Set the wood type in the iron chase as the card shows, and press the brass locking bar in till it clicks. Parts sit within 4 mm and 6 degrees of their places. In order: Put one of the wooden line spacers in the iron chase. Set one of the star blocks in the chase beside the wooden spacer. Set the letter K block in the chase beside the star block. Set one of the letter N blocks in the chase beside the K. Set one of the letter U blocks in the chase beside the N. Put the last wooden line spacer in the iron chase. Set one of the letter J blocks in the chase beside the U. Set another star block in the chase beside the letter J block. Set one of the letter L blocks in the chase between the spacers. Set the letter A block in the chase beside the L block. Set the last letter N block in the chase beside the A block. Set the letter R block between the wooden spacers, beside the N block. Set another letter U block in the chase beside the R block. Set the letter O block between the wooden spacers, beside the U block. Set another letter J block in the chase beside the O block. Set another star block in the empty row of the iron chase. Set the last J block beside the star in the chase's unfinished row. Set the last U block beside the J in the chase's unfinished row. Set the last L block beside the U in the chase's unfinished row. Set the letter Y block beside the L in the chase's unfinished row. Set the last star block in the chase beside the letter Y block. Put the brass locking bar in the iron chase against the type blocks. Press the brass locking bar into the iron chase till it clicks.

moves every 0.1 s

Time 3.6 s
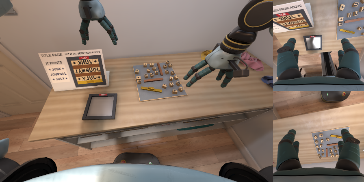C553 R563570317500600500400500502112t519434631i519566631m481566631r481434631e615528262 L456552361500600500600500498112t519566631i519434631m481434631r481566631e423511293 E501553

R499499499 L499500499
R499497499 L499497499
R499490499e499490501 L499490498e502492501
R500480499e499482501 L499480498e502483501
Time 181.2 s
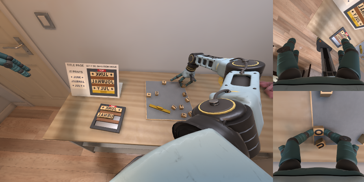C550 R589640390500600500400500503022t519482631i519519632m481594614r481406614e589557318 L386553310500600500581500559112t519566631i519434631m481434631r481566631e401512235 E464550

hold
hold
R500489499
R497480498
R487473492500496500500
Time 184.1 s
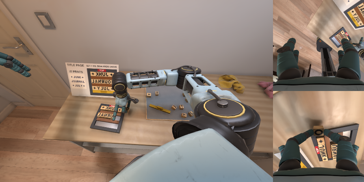C550 R478632329501600500464500407022t519482630i519519632m481594614r481406614e551574333 L387553310500600500581500559112t519566631i519434631m481434631r481566631e401511235 E464550

R452500472500485501500
R463500478500488501500
R473500484500491501500
R485499491
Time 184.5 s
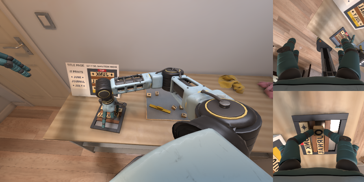C550 R462632320501600500481500402022t519482630i519519632m481594614r481406614e536577333 L387553310500600500581500559112t519566631i519434631m481434631r481566631e401511235 E464550

hold
hold
hold
hold
hold
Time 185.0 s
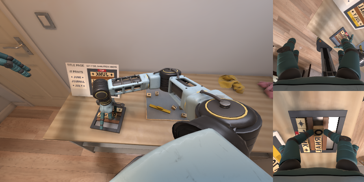C550 R459632319500600500483500401022t519482630i519519632m481594614r481406614e534577332 L387553309500600500581500559112t519566631i519434631m481434631r481566631e401511235 E464550

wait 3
R501500500
hold
hold
R501500499
hold
hold
R501505500500501500500
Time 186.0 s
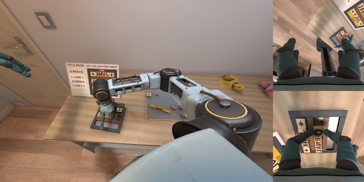C550 R459632319500600500483500401022t519482630i519519632m481594614r481406614e535577332 L387553310500600500581500559112t519566631i519434631m481434631r481566631e401511235 E464550

R501510500
R501515500
R501516500501501500500
R500514499
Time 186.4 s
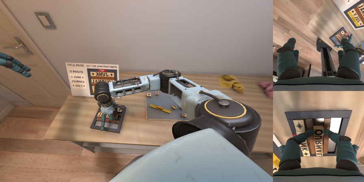C550 R459637319500600500482500402022t519482630i519519632m481594614r481406614e535578332 L387553310500600500581500559112t519566631i519434631m481434631r481566631e401511235 E464550

R500511499
R499507499
R498504500
hold
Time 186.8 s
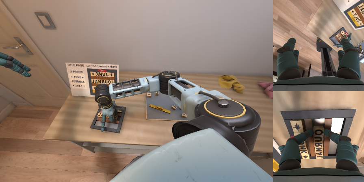C550 R459640319500600500482500402022t519482630i519519632m481594614r481406614e534580331 L387553310500600500581500559112t519566631i519434631m481434631r481566631e401511235 E464550

hold
hold
R500499499
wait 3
Rt500495500i500506500
Rt500491500i500507500
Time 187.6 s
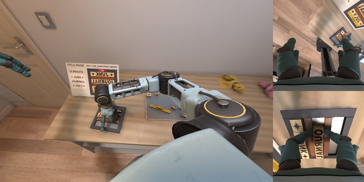C550 R458640319500600500482500402026t519479630i519521632m481594614r481406614e534580331 L387553310500600500581500559112t519566631i519434631m481434631r481566631e401511235 E464550

Rt500488500i500507500
Rt500496500
Rt500502501i500500499
Ri500498500
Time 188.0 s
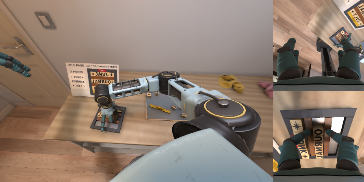C550 R458640319500600500482500402037t519473631i519526631m481594614r481406614e534580331 L387553310500600500581500559112t519566631i519434631m481434631r481566631e401511235 E464550

Ri500498500
Rt500502500
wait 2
R501490499
R504480500
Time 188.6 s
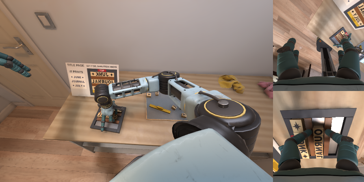C550 R458639319500600500482500402032t519476631i519524631m481594614r481406614e534579331 L387553310500600500581500559112t519566631i519434631m481434631r481566631e401511235 E464550

R520477502500497500500
R539481504500494500500
R556489506499492500500
R566495508499491500500
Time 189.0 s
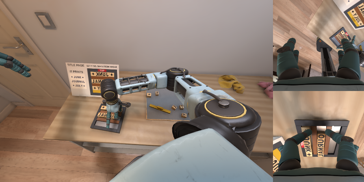C550 R466633320499600501486501401032t519476631i519524631m481594614r481406614e545576333 L387553309500600500581500559112t519566631i519434631m481434631r481566631e402511235 E464550

R570499508499490499500
R571500508500490499500
R571500507500490499500
R571500506500490499500
